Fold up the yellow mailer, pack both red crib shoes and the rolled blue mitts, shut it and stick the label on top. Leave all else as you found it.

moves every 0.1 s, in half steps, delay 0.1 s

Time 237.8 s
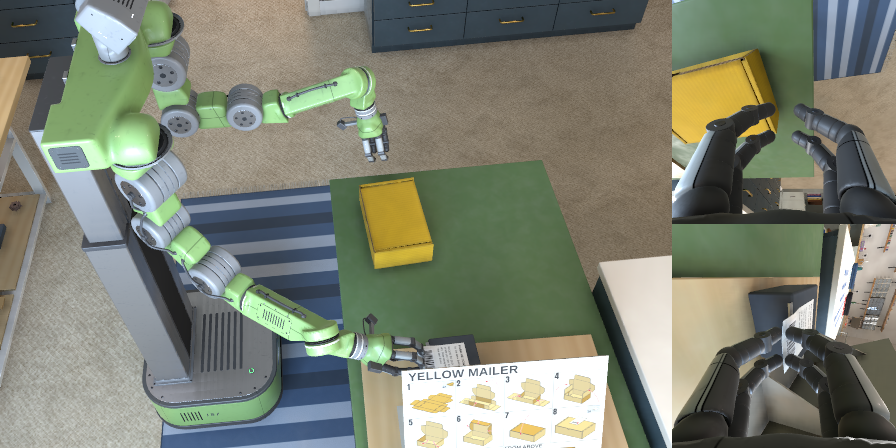C551 R532862443587550502550413501001t519492647i518509647m482508647r482491647e413827485 L515847600522597493511504599019t518518646i518482647m482482646r482518647e425803601

Rt500504498i500493497m500493497r500506497
Rt500508495i500488493m500487492r500513493
Rt500511493i500483490m500482489r500517490
Ri500485492m500483491r500516492
hold
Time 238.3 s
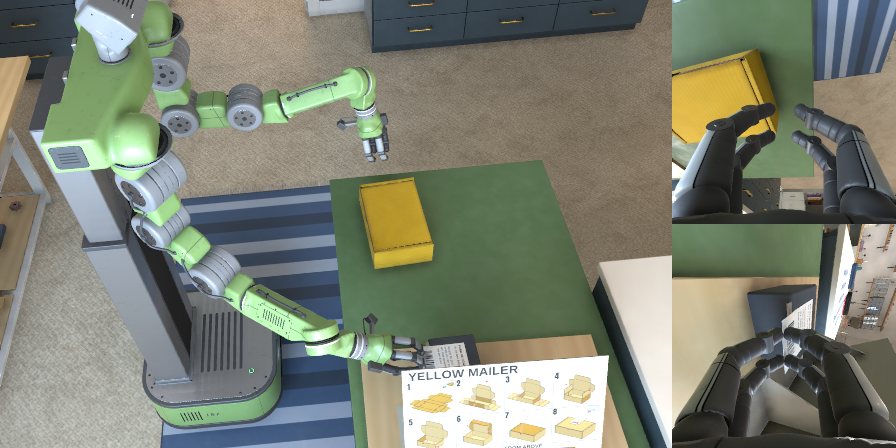C551 R532862443587550502550413501000t519494646i518507646m482506646r482494646e413827485 L515847600522597493511505599019t518518646i518482647m482482646r482518647e425803601

Rt500509495m500484492r500514493
hold
hold
hold
hold
R497496500
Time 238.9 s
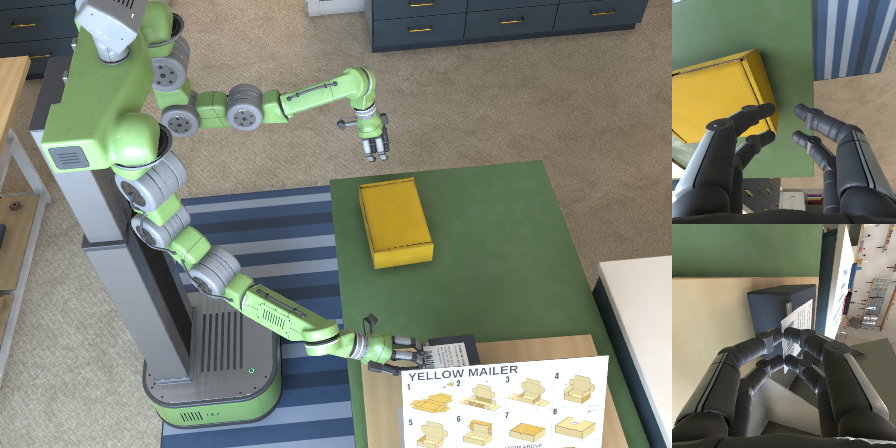C551 R532862443587550502550413501000t519494646i518507646m482506646r482494646e413827485 L515847600522597493511505599019t518518646i518482647m482482646r482518647e425803601

R497488500
R497480500
R496476502
R494474501
R496472499
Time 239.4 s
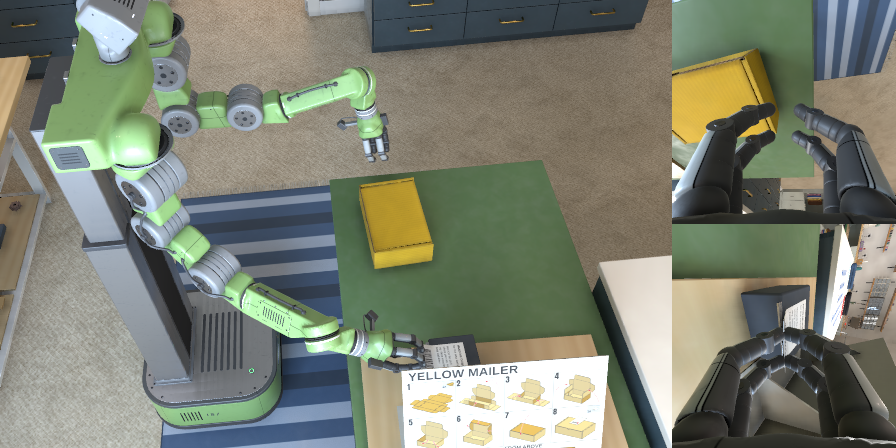C551 R532858444586550502550413501000t519495645i518506646m482506646r482495645e413827486 L516847600522597493511504599019t518518646i518482647m482482646r482518647e425803601

R499466502
R502456501
R500448500
R499444502
R497458500
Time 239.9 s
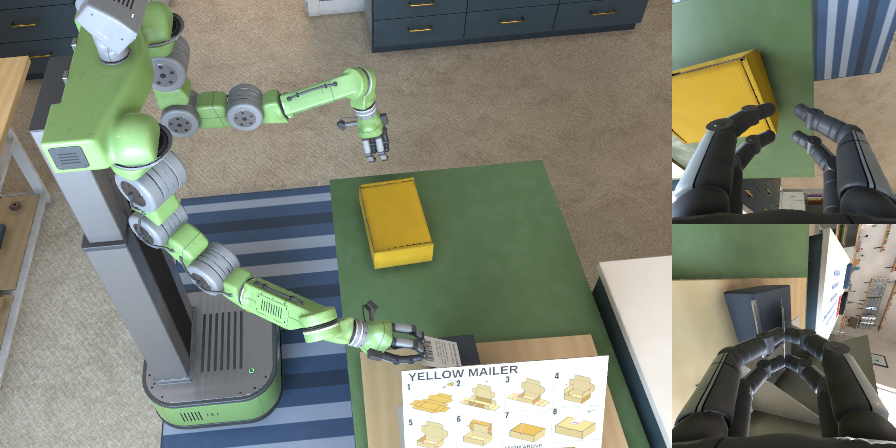C551 R532846443587550502550413501000t519495645i518506646m482506646r482495645e413824485 L516847600522597493511504599019t518518646i518482647m482482646r482518647e425803601

R497480500
hold
hold
R499502502
hold
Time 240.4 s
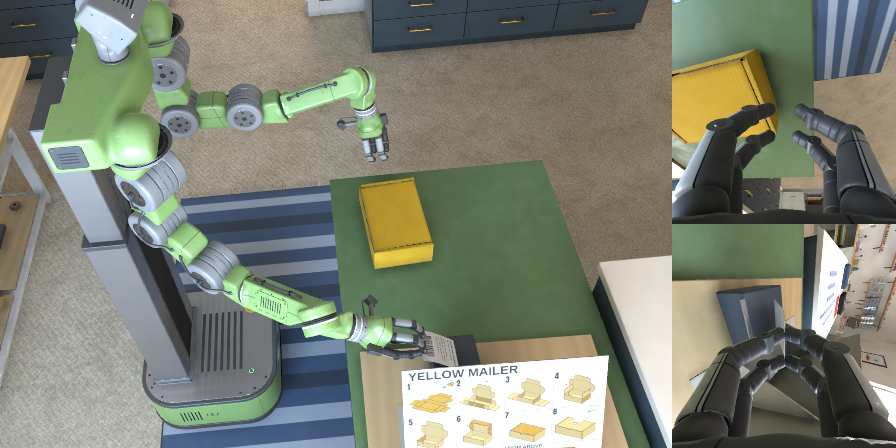C551 R532842443587550502550413501000t519495645i518506646m482506646r482495645e414822485 L515847600522597493511504599019t518518646i518482647m482482646r482518647e425803601

R497498508
R497486533498486499500
R496474563498470499500t500507497i500485492m500483491r500512494
R495474583500462500500
R494482595502458501500
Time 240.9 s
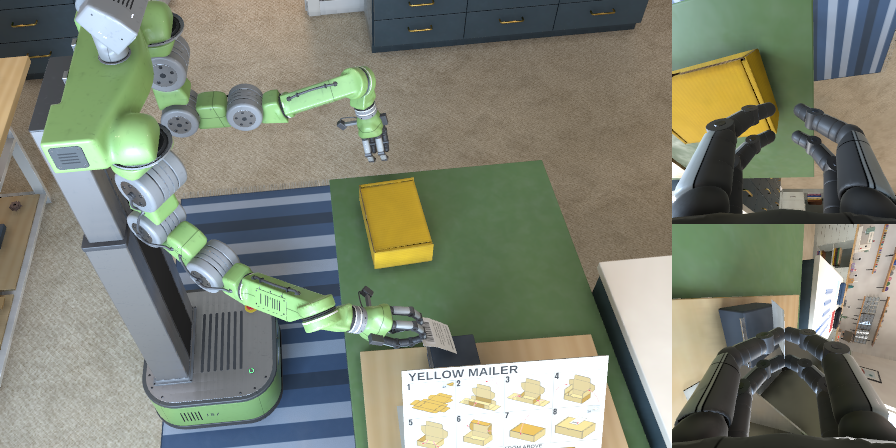C551 R531839453586550513549413508000t519495645i518506646m482506646r482495645e414822486 L515847600522597493511504599019t518518646i518482647m482482646r482518647e425803601

R494490597502454501500
R495494600500452500500
R496496602500452500500
R496498602500452500500
R495502603500452500500
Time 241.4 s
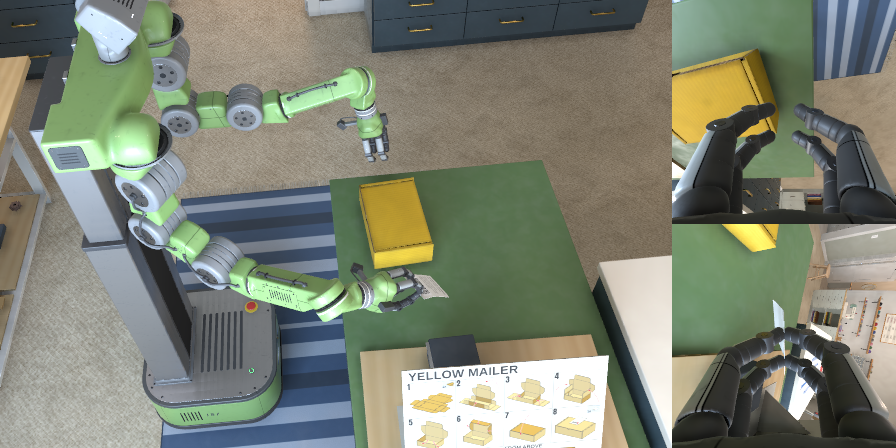C551 R530836483570551550541414530000t519495645i518506646m482506646r482494645e418819487 L515847600522597493511504599019t518518646i518482647m482482646r482518647e425803601

R495502603502452501500
R495504603502452501500
R495506603501452498500
R495508603501454498500
R496510602500454500500
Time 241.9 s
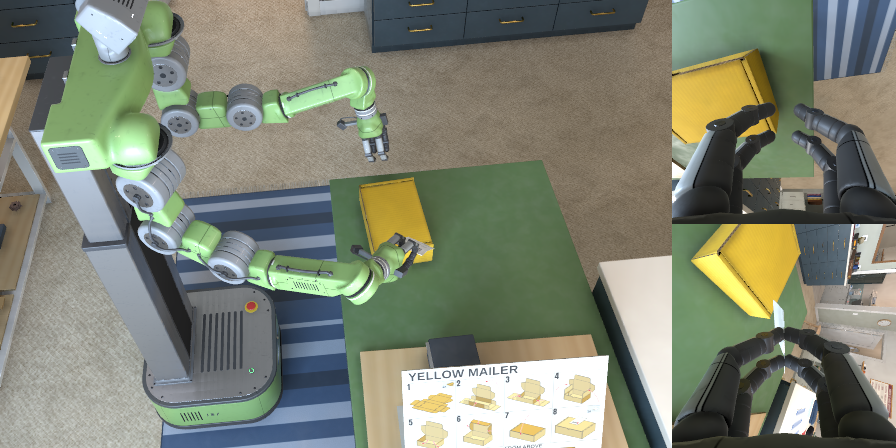C551 R528837509546550573526413543000t519495645i518506646m482506646r482494645e426817488 L515847600523597493511504599019t518518646i518482647m482482646r482518647e425803601

R497510600500454500500
R497512597502456501500
R497514594500458500500
R498516590500460500500 L497502500
R497516587500462500500
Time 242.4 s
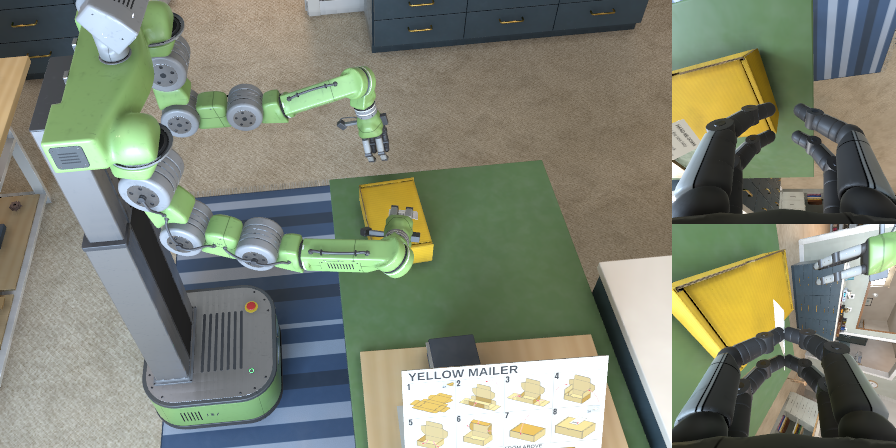C551 R527841536512550586507413550000t519495645i518506646m482506646r482494645e441811493 L515847600523597493511504599019t518518646i518482647m482482646r482518647e425803601

R496514579500466500500
R496508547500478500500
R496502515
hold
hold
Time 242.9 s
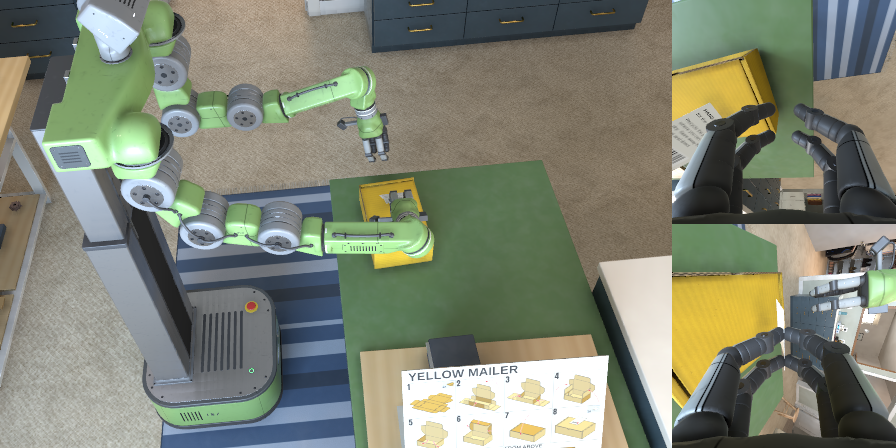C551 R526843549493550586497413550000t519495645i518506646m482506646r482494645e453804498 L516847600522597493511505599019t518518646i518482647m482482646r482518647e425803601

hold
hold
R502504501
hold
hold
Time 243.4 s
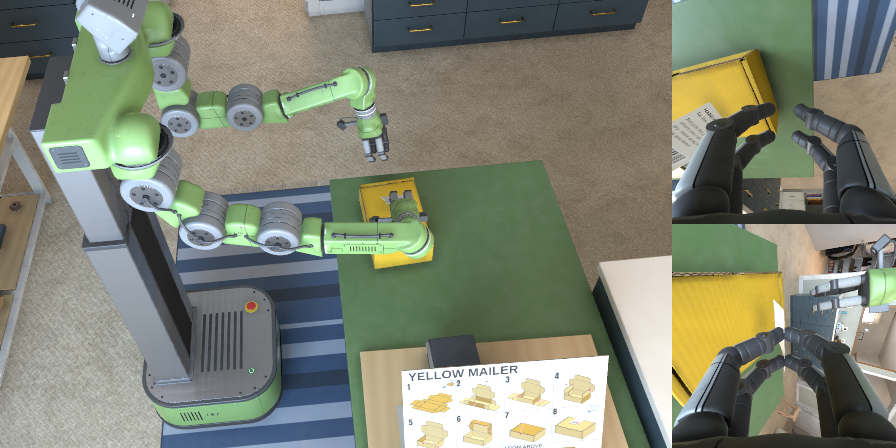C551 R527843549494550587497413550000t519495645i518506646m482506646r482494645e454804498 L515847600522597493511505599019t518518646i518482647m482482646r482518647e425803601

hold
R497514498 L502502481499496504500
R497526498r500512495 L507506462501490508500
R498532499 L510508455503488510500
R498530499 L512510456501488511500
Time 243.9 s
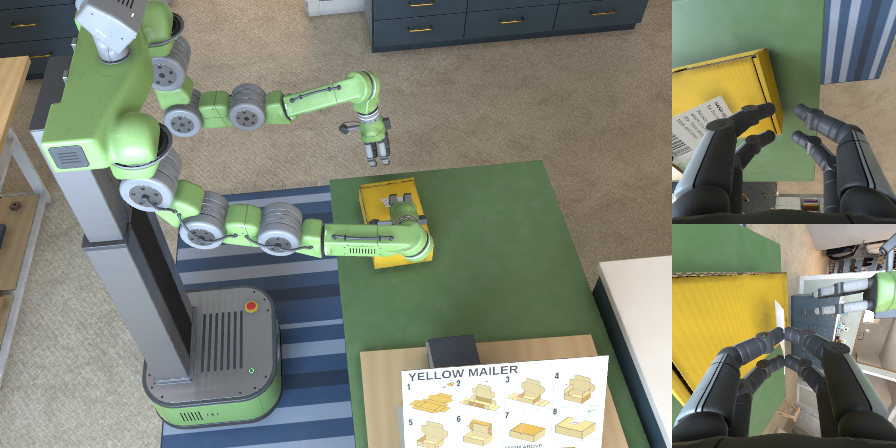C551 R526847549494550586497413550000t519495645i518506646m482506646r482494645e454805498 L516848595519598494506505600020t518518646i518482647m482482646r482518647e428801600

R497526498 L511506457501490511500
R497522495 L508506458501490508500
R497520495 L506506457501490508500
R497518495e506496499 L509508456501488511500e539480477
R498518496e507492498 L511508457503488510500e541484477
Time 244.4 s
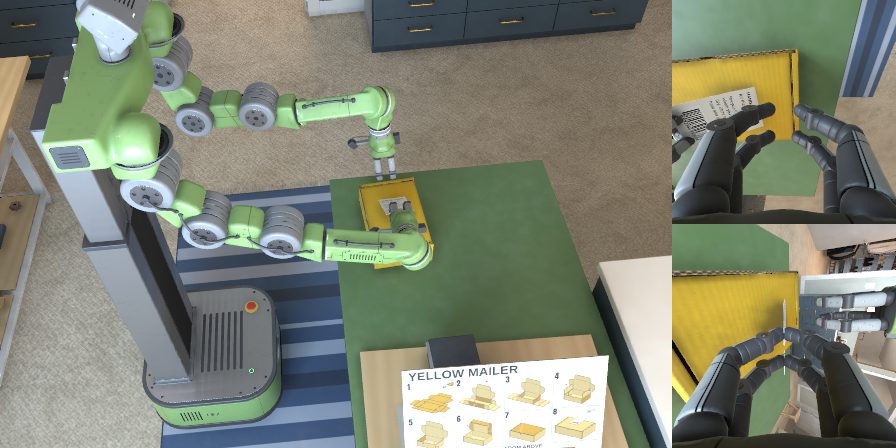C551 R526854548494550587497413550000t519495645i518506646m482506646r482494645e455807498 L520850582508600498494503600020t518518646i518482647m482482646r482518647e438795593

R499518494e507496498 L511508457503488510500
R499518494 L509506456501490508500
R498516496 L508510458501490508500
R497510498 L505524461
R497504500 L503538464
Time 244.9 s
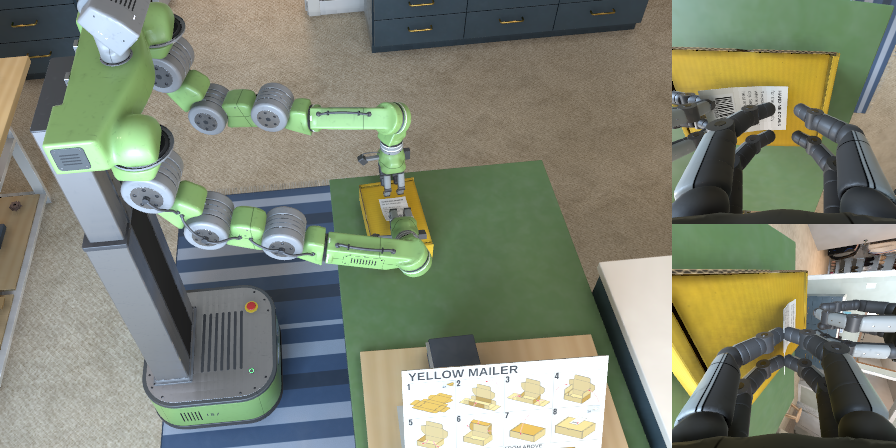C551 R527858546494550587497413550000t519495645i518506646m482506646r482494645e456807497 L523854570500600500485500599020t518518646i518482647m482482646r482518647e447791586

L501538476
R498502503 L502530488
R498502503 L498526496
R496502505 L497522500
L497518500
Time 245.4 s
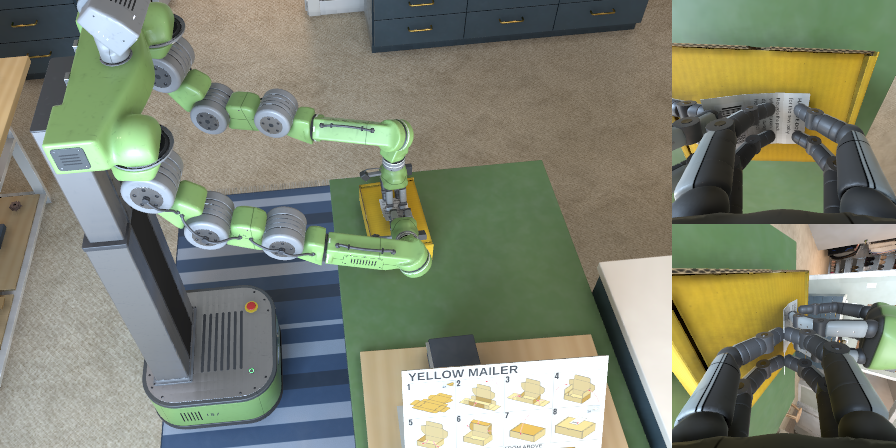C551 R526858547494550587497413550000t519495645i518506646m482506646r482494645e456807497 L523862566500600500485500599019t518518646i518482647m482482647r482518647e448794584

L497518500
R498500503 L497524500
L496528502i500498501
L495528503i500496502
Lm500497502
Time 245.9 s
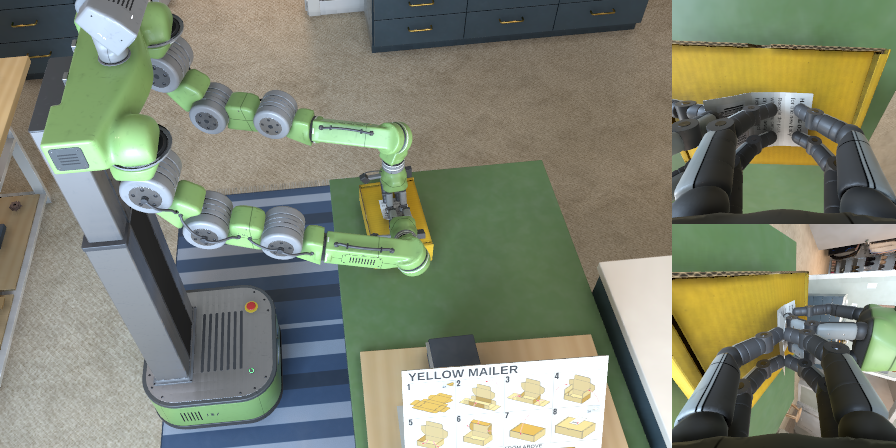C551 R526858547494550586496413550000t518494646i518505645m482506646r482494645e456807497 L524863565502600499485501599017t518518646i518485645m482484645r482518646e448795584

Li500495502m500496503
Li500494502
Rt500507498i500490495m500487494r500509497 Lm500495503
R503500500500500500500t500502499i500496498m500496498r500503499 Li500493503
Rt500499500i500501500m500501500r500499500 L495526503m500494503r500501501
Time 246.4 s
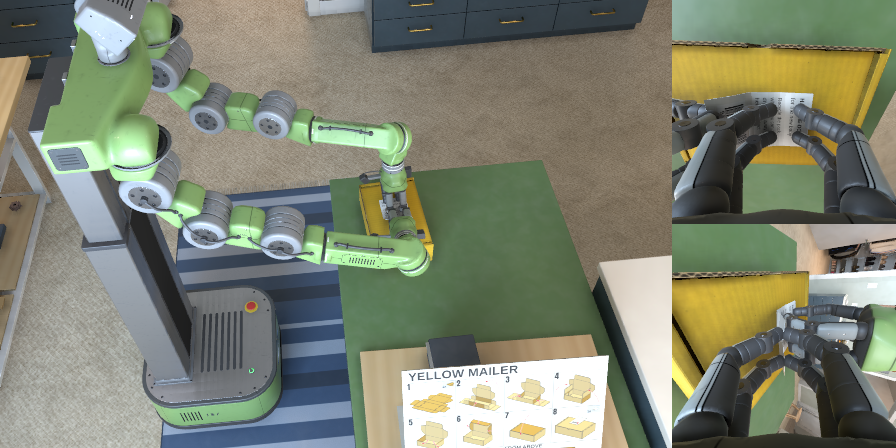C551 R526858547494550586496414550000t519493646i518506646m482506646r482494646e456807497 L524863566502600500485501599017t518518646i518484645m482484645r482518646e448795584

Ri500501500m500501500 Li500492503m500494504
R500500500t500499500i500502500m500502500r500498500 Lt500500501i500492503r500501502
Rt500498499i500503500m500503500r500498499 Lm500493504
Rt500495499i500507500m500507500r500494500 Li500491503
Rt500492499i500508500m500508500r500491500 Lm500492504
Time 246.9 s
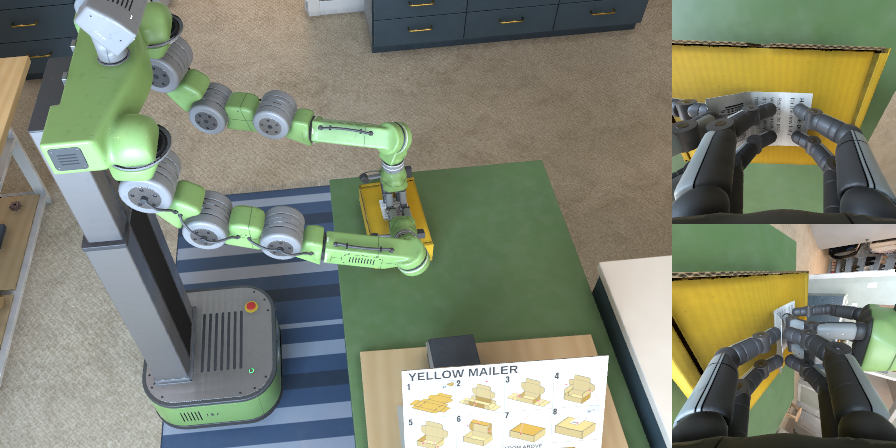C551 R526858547494550586496413550003t518489646i518508646m482509646r482491646e456808497 L524863566502600499485501599018t518517647i518484646m482484646r482517646e448795584

Rt500492500i500507501r500491501 Lt500501500i500491503r500502501
Rt500494500i500505501m500504500r500492501 Lm500492504r500503501
Rt500496501r500494501 Li500491503m500491504
Rt500498500i500499500m500499500r500498500
Rt500505499i500492498m500492498r500508498 Li500490503m500490504
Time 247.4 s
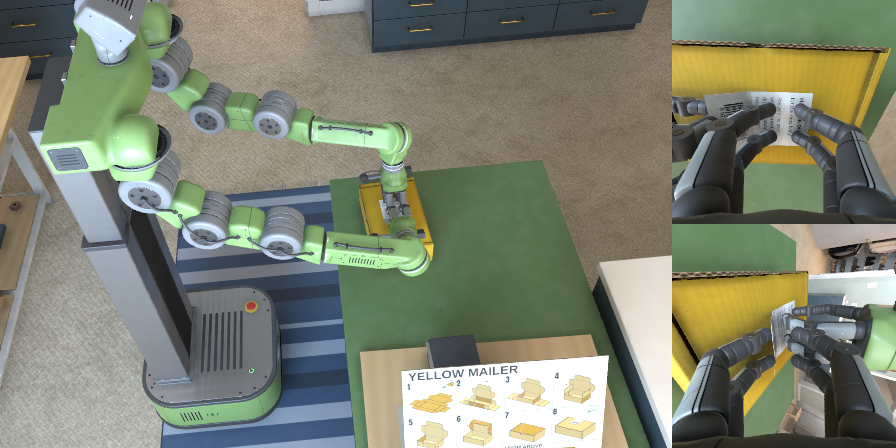C551 R526858547494550586496413550021t518480646i518516646m482516646r482481646e456807497 L524863566502600499485501599019t518518647i518483646m482484646r482517647e448795584

Rt500512496i500484494m500484494r500518494 Lr500503501
R503504500t500517494i500478490m500478490r500524490 Lm500489504
R503502492t500510496i500487494m500487494r500516493 Li500489503
R504498485t500505499i500497500m500495499r500508497 Lm500488504
R504498482t500502500i500502502m500500501r500505499
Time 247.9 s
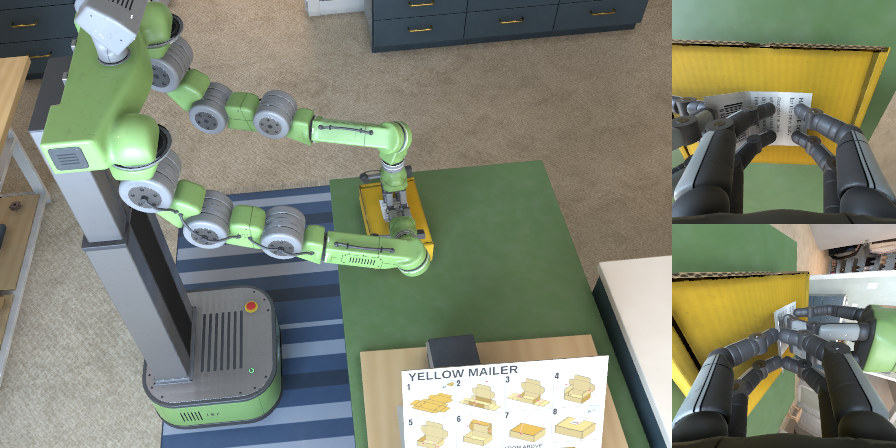C551 R526859547494550586497413550000t518488644i518502642m482503642r482491644e456807497 L524863566502600499485502599021t518518647i518481647m482482647r482518647e448795584

R505498481t500501500i500504502m500502502r500502500
R503498480t500499500i500505502m500504502r500501500 L490528503503498505500r500503501
R505498478t501501500i500503502m500502502 Li500494502
R505498481i500502502m500502502r500501500 Li500497502
R505498481t501503499i500502501m500502501r500501499 Li500499501m500496502r500501500
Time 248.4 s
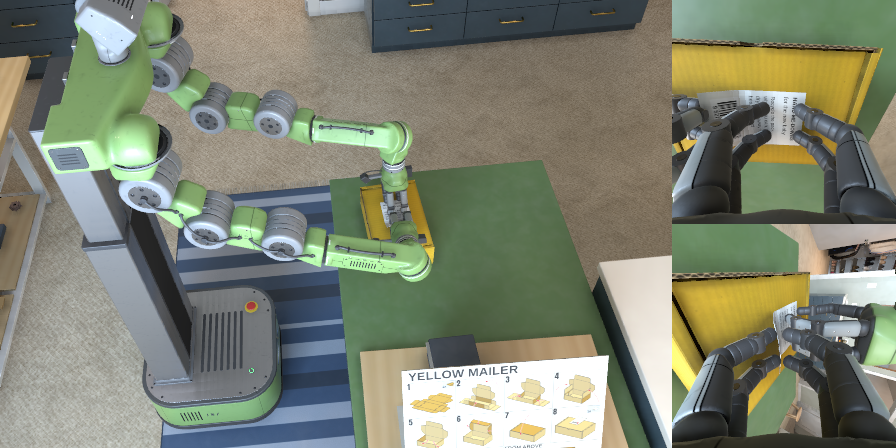C551 R526859543494550586497413550006t518485647i518507645m482507645r482488647e457807495 L524862565502600498485502599026t518518647i518476648m482477648r482520647e448794584

R505496478t500503499i500501501r500502499 Li500500501m500497502
R505496478 L491530505i500502500m500499501r500500499
R505496481t500500499i500507501m500508501r500497500 Li500504500m500501501r500499500
Rt500496500i500509501m500509501r500494500 Li500505500m500502501r500498500
Li500505500m500502501
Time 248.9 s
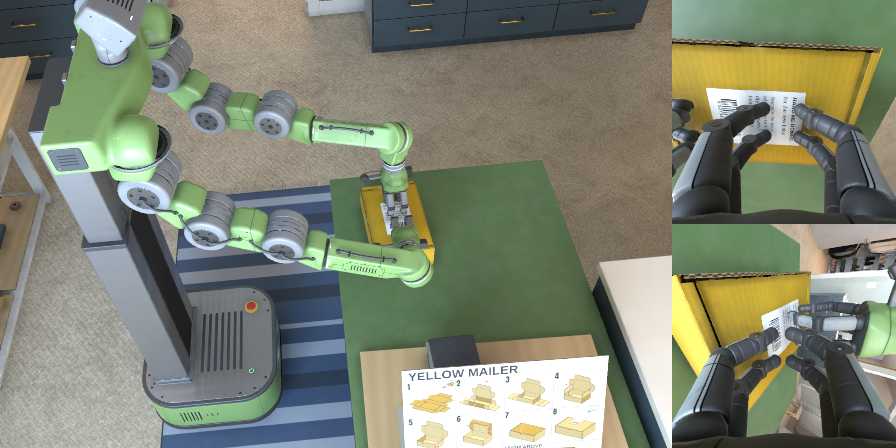C551 R527858539494550587497413550009t518486646i518511646m482511646r482487646e457805494 L524863565502600498485502599025t518518647i518477648m482478647r482520647e448794584

R501504506r500497500 Li500506500m500502501
Li500506499m500503500r500498499
Li500506499
R502504504 Lm500505501
R502504507 Lm500506501
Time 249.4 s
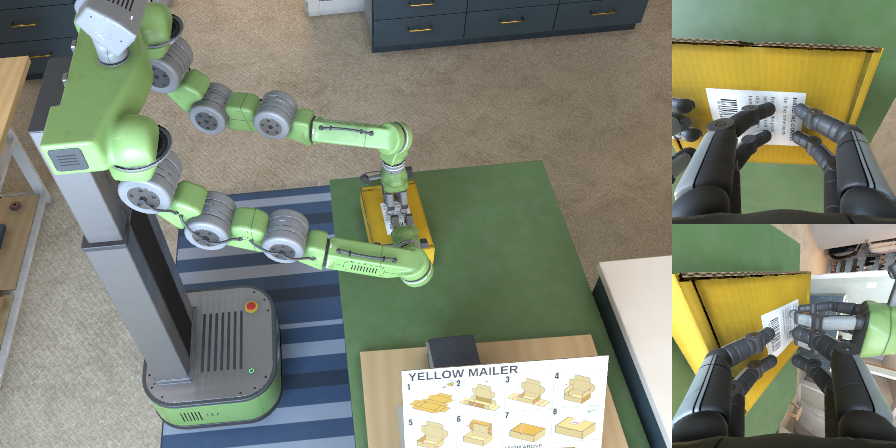C551 R527858540494550586496413550018t518483646i518517647m482517647r482483646e458805494 L524863565502600498485502599019t518518647i518484647m482477647r482518646e448795584

Li500500499m500507501
Li500498500m500508501
Lm500508500
Lm500509500
R501500498 L490528510
